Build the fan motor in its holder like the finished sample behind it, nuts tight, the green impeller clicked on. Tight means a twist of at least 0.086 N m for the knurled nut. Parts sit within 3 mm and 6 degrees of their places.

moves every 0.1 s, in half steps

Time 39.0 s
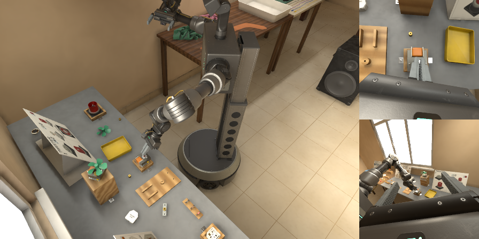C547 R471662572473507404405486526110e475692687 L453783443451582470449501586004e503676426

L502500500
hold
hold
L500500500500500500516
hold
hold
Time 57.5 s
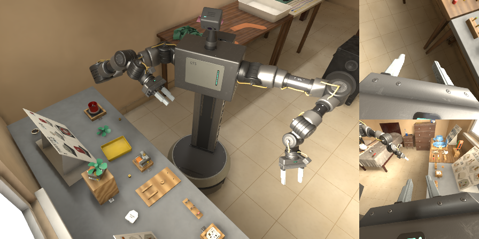C547 R492694450573542446447485417035e398700514 L639768394508582443401500485073e682684464

R441608464521500531500
R439608466521500531500
R439606466521500531500
R441606466519500531500e502482492
R441606466519498531500e502468492
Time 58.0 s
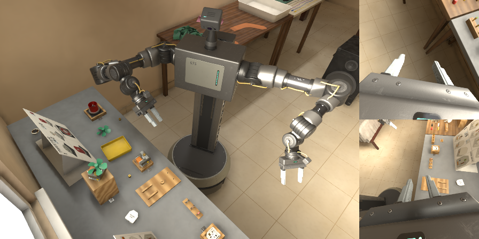C547 R478718442561565455451486414035e399700513 L639768394508582443401500485073e682684464

R437606466521498531500e504464484
R439602468521500531500e513464476
R439604466521500531500e521476465
R439602466519500531500e527474461
R439602466519498529500e533478455
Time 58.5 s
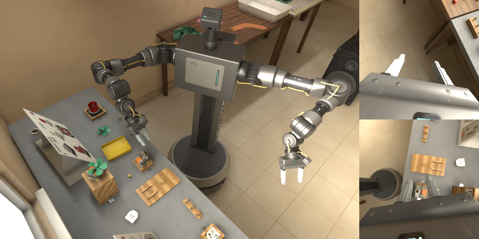C547 R462747433540587471456490411035e403693507 L639768394508582443401500485073e682684464

R437602468521498531500e539480447
R437604468521498531500e552494437
R439600466521498531500e558498434
R439602466521498531500e566504430
R439598466519498531500e576512428
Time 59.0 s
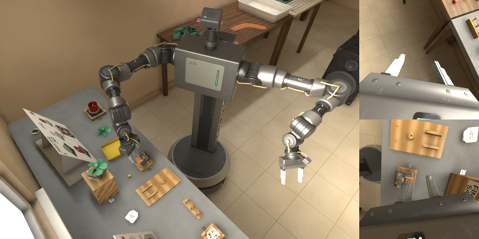C547 R446773425517598489460496409035e416691492 L639768394508582443401500485073e682684464

R443596466519498529500e590526424
R451590473517500524500
R463580479513500520500
R478560487
R490540494502500506500
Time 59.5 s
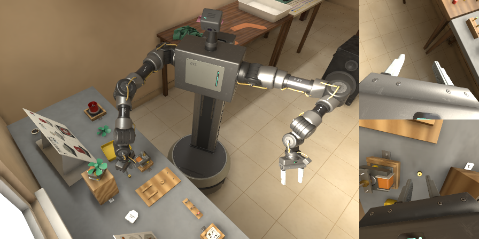C547 R436792419501600500461500408035e435700478 L639768394508582443401500485073e682685464

R498520498
R502510498500500502500
hold
hold
hold
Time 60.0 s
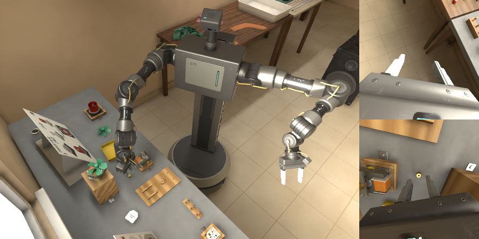C547 R436794419500600500461500408035e437702477 L639768394508582443401500485073e682685464

R500500502
hold
hold
R500518500
R500538500
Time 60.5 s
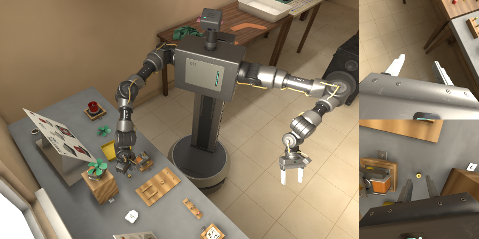C547 R436796419500600500461500408035e437703477 L639768394508582443401500485073e682685464

R502548502
R500540500
R500524500
hold
hold
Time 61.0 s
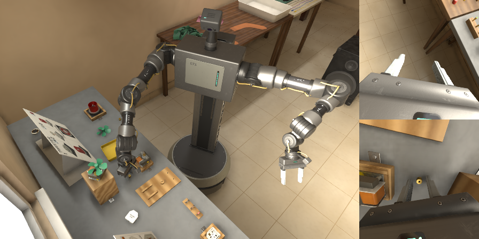C547 R436803419500600500461500408035e440709476 L639768394508582443401500485073e682685464

R500500500500500500466
hold
R500500500
hold
hold
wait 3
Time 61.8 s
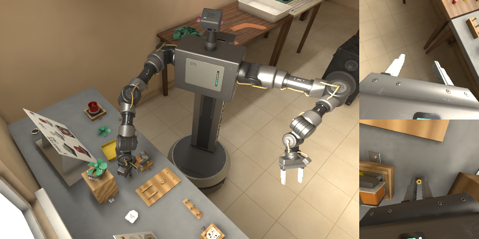C547 R436803419500600500461500408014e440709476 L639768394508582443401500485073e682685464

R500476500
R502452504500498500500
R509426520500490500500
R523420545500482500500
R532422565500472500500
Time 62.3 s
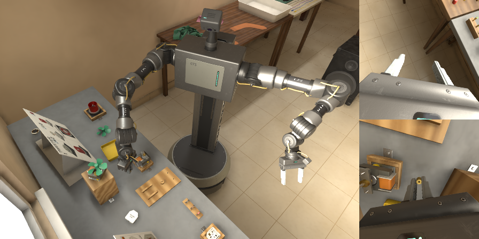C547 R438790423499600499466499406014e431698480 L639768394508582443401500485073e682685464

R542434579500466498500e433434550
R546444587502462498500e447434547
R548452587502462498500e461444539
R542470581504466500500
R536488567502472500500
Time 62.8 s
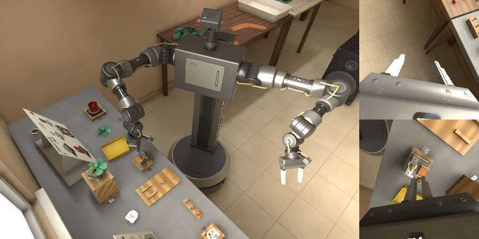C547 R448777443499600499496499400014e418684491 L639768394508582443401500485073e682685464

R521508543502482498500
R509516518502492498500
R502516504
R500510500
hold
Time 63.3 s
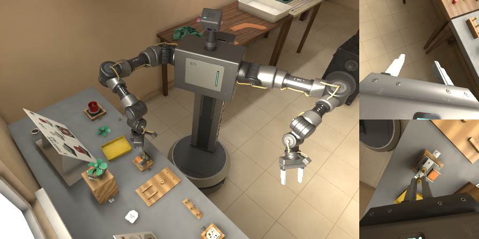C547 R451779448500600500504500400014e417685492 L639768394508582443401500485073e682685464

hold
hold
hold
hold
R502512498
R502524498
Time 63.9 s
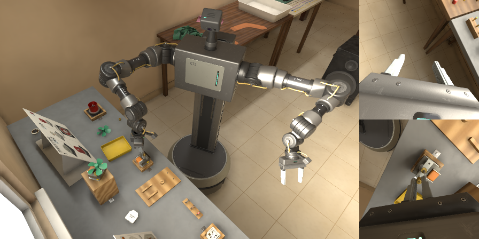C547 R451781448500600500504500400014e417686492 L639768394508582443401500485073e682685464

R500528500
R500520500
R500510500
hold
hold
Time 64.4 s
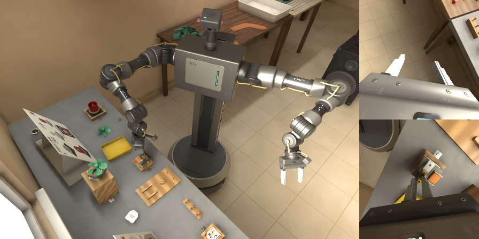C547 R451784448500600500504500400014e417689491 L639768394508582443401500485073e682685464

R500500500500548500500
R500500500500598500500
R500500500500626500500e500510500
R500500500500628500500e500498500
R500500500500628500500
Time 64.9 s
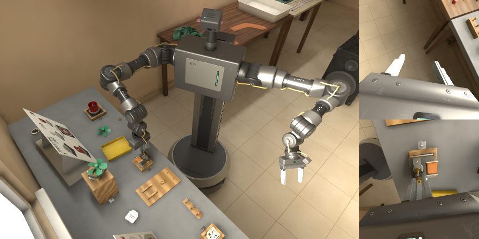C547 R451784448500600500435500424014e417691491 L639768394508582443401500485073e682685464

R500500500500628500500e500498500
R500500500500628500500
R500500500500628502500e502500498
R498500500500628500500e504496498
R498500500500628500500
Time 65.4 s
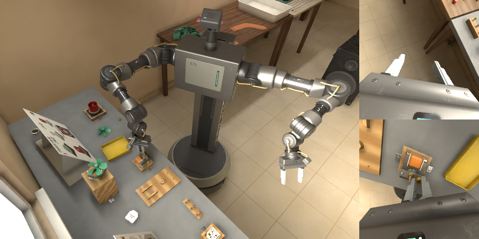C547 R451784448500600500406500534014e416691491 L639768394508582443401500485073e682685464

R498500500500628500500e498498502
R498500500500628500500e500500500
R498500500500628502500
R498500500500630502500e502500498
R500500500500628500500e498498502
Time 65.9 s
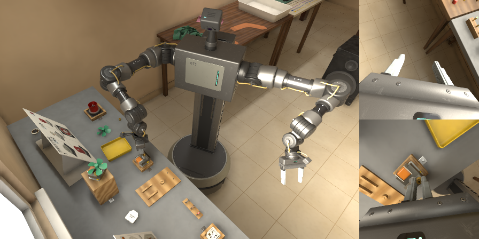C547 R451784448500600500488500599014e416692491 L639768394508582443401500485073e682685464

R500500500500628500500e500494500
R500500500500628500500e500498500
R500500500500628500500
R500500500500628500500e500498500
R500500500500628500500
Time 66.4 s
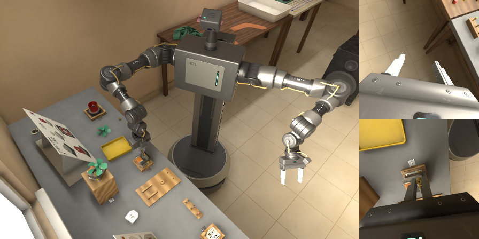C547 R451785448500600500583500556014e416692491 L639768394508582443401500485073e682685464

R500500500500628500500e500496500
R500500500500620500510e500494500
R500500500500580500500
R500500500500534500500
hold
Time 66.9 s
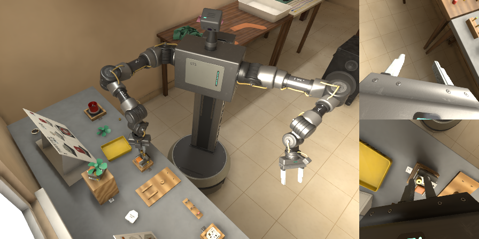C547 R451785448500600500600500491024e416691491 L639768394508582443401500485073e682685464

hold
R500500502
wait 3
R500484500500452500500
R500468500500402500500e506458500
R500460500500374500500e506448502
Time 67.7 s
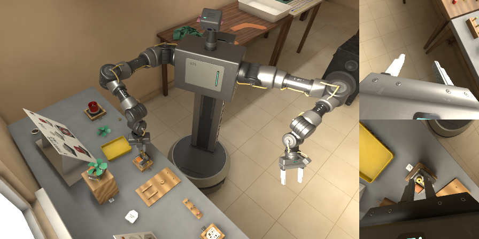C547 R451783448500600500599500511024e417687492 L639768394508582443401500485073e682685464

R500466502500372500500e508452502
R500478500500372500500e508464500
R500492500500372500500e510470498
R498500500500372500500
R498500500500374500500
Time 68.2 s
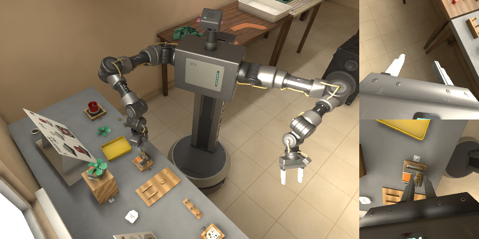C547 R451777448500600500524500597024e419679492 L639768394508582443401500485073e682685464

R500498500500374500500
R500498500500374500500e514476494
R500500500500372500500e508488496
R500500500500372500500
R500500500500372500500e500500500
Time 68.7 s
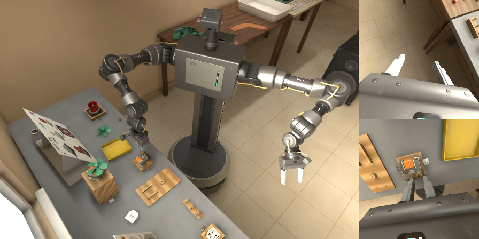C547 R451777448500600500425500566024e421675491 L639768394508582443401500485073e682685464

R498500500500372500500e500500500
R500500500500372500500
R500500500500374500500e498500502
R500500500500372500500
R500504500500372500500e496506502
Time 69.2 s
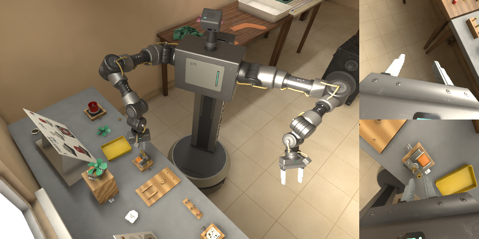C547 R451777448500600500407500464024e421675491 L639768394508582443401500485073e682685464

R498514500500372500500
R500528500500370498500e494528496
R500536500500372498500e496530494
R500536502500380498476e498528494
R500522502500422500500e500516496
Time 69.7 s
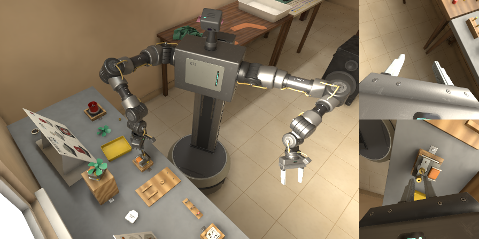C547 R451783448500600500479500402024e421679489 L639768394508582443401500485073e682685464

R500508500500466500500
R500500500
hold
hold
R500500500500508500500
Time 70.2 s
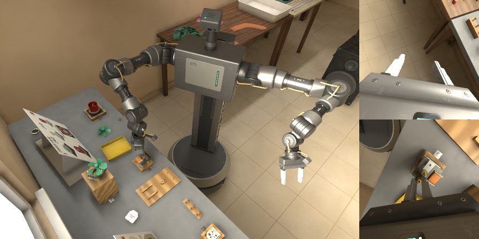C547 R451785448500600500503500400014e421681489 L639768394508582443401500485073e682685464

R500500500500550500500
R500500500500596500500
R500500500500622500500
R500500500500628500500
R500500500500628500500e492520504
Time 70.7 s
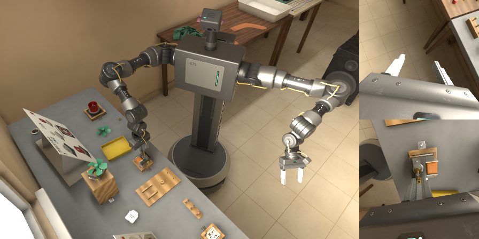C547 R451785448500600500426500433014e418685490 L639768394508582443401500486073e682685464

R500500500500628502500
R500500500500628502500
R500500500500628500500
R500500500500626500500
R500500500500628500500e494512504
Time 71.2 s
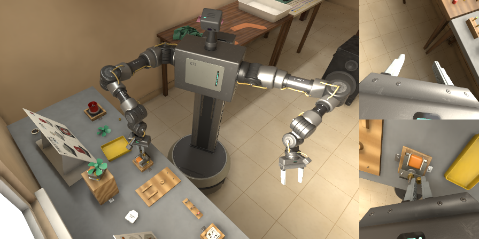C547 R451785448500600500406500535013e416691491 L639768394508582443401500485073e682685464

R500500500500628500500e500498500
R500500500500628500500
R500500500500630500500e500496500
R500500500500628500500e500496500
R500500500500628500500
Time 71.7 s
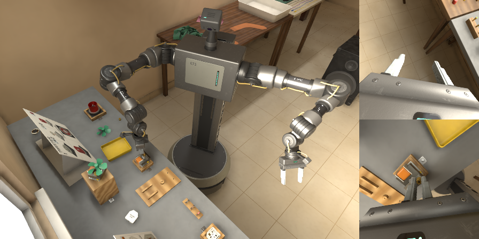C547 R451785448500600500478500598013e416691491 L639768394508582443401500485073e682685464

R500500500500628500500e500496500
R500500500500626500500
R500500500500628500500e500496500
R500500500500628500500e500500500
R500500500500630500500
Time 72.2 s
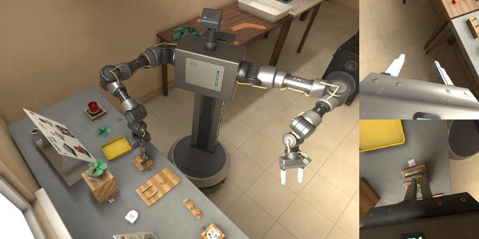C547 R451785448500600500577500564013e416691491 L639768394508582443401500485073e682685464

R500500500500628500500e500498500
R500500500500620500511
R500500500500578500500e500498500
R500500500500534500500
hold
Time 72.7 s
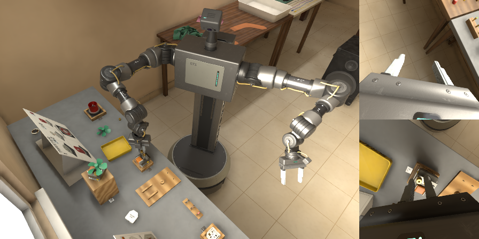C547 R451785448500600500599500489024e416691491 L639768394508582443401500485073e682685464

hold
hold
R500484500500450500500
R500468500500402500500
R500458500500374500500e506448502
R500464502500372500500e508448502
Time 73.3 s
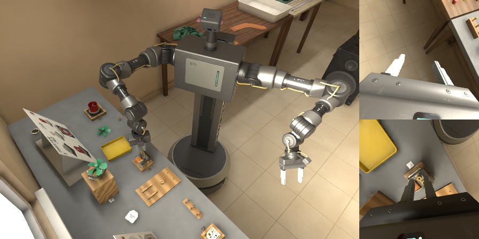C547 R451780448500600500591500540024e417686492 L639768394508582443401500485073e682685464

R500478500500370500500
R500492500502370500500
R498500500502372500500
R498500500500372500500e510478496
R500500500500372500500
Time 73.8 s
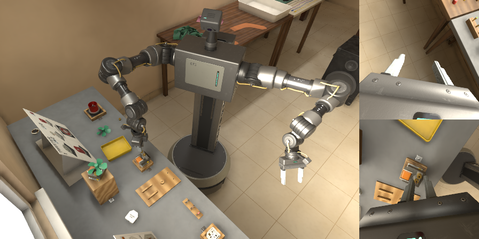C547 R451777448500600500505500600024e419679491 L639768394508582443401500485073e682685464

R500498502500372500500e512474496
R500498502500372500500
R500498500500370500500e504488500
R500500500500370500500
R498500500500372500500e498500502
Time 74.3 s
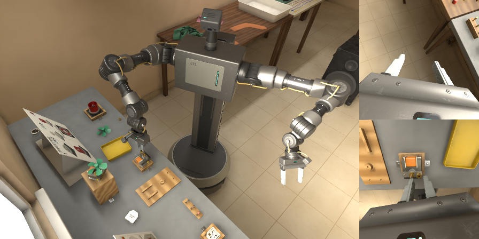C547 R451777448500600500419500558024e421675491 L639768394508582443401500485073e682685464

R500500500500372500500
R500500500500372498500e498500502
R500500500500372500500e496504502
R500502500500374500500
R500514500500372500500e498512498
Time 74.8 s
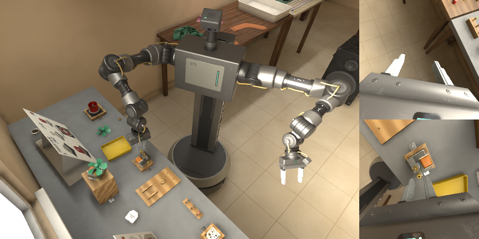C547 R451777448500600500417500445024e421675491 L639768394508582443401500485073e682685464

R500528500500370500500e500518494
R500538500500370500500e496532494
R500536500500380500476e500526492
R500522500500422500500
R500508502500466500500
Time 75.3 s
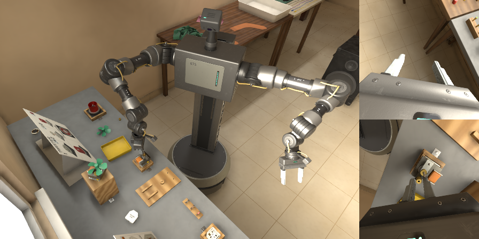C547 R451785448500600500501500400014e421680489 L639768394508582443401500485073e682685464

R500500500500494500500
R500500500500508500500
R500500500500550500500
R500500500500594500500
R500500500500622500500
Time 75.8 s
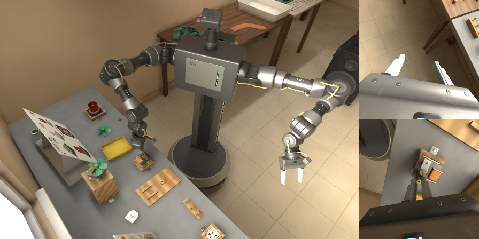C547 R451785448500600500473500404013e420682489 L639768394508582443401500485073e682685464

R500500500500628500500
R500500500500628500500e490520506
R500500500498628500500
R500500500498628500500
R500500500500628500500
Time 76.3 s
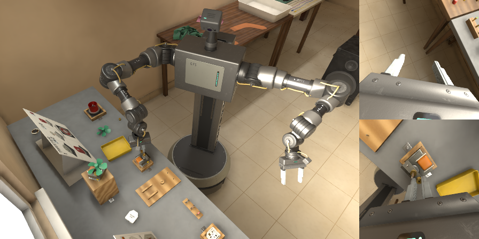C547 R451785448500600500402500480013e417688491 L639768394508582443401500485073e682685464

R498500500500628500500
R498500500500630500500e494518504
R500500500500630500500e500500500
R500500500500628500500
R500500500500628500500e500504500
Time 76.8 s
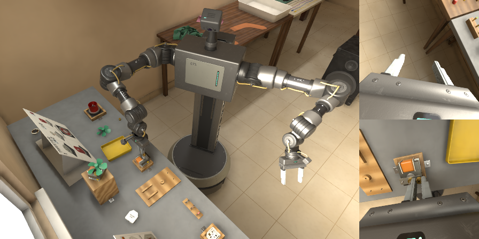C547 R451785448500600500430500572013e416691491 L639768394508582443401500485073e682685464

R498500500500630500500e500496500
R498500500500630500500
R500500500500628500500e500498500
R498500500500628500500e504498498
R498500500500628500500
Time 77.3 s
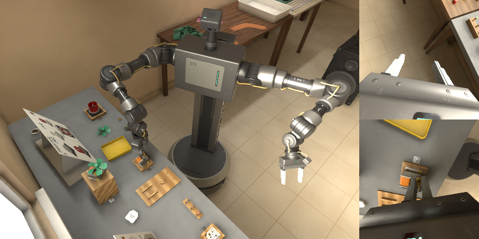C547 R451785448500600500542500591013e416691491 L639768394508582443401500485073e682685464

R498500500500630500500e500498500
R500500500500630500500
R500500500500630500500e502494498
R500500500500620500511e500494500
R500500500500580500500
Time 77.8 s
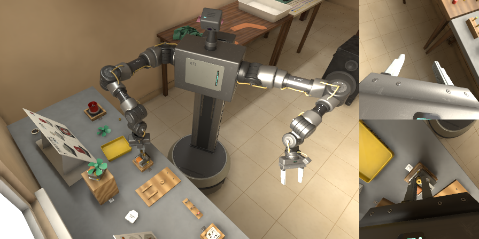C547 R451785448500600500600500504013e416691491 L639768394508582443401500485073e682685464

R500500500500534500500
hold
hold
hold
R500484502500450500500
